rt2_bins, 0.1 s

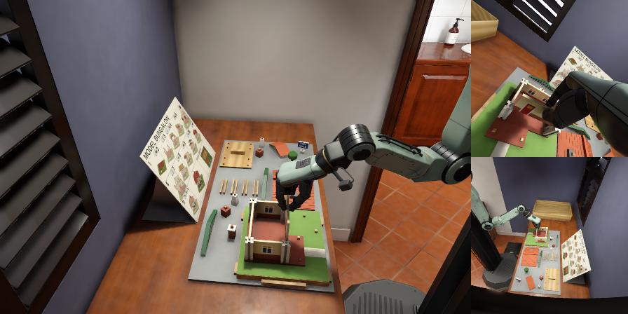R 508 225 174, 9 -1 -100, 99 8 9, 0, tips 20 46 148, 23 65 150, 8 54 76, -13 52 68. Base. Camera 419 915 809, 27 -78 -57, -95 -32 -1

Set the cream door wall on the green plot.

0 128 128 126 128 128 128 255 128 128 128 128 128 128 128 128 128 128 128 128 128 128 128
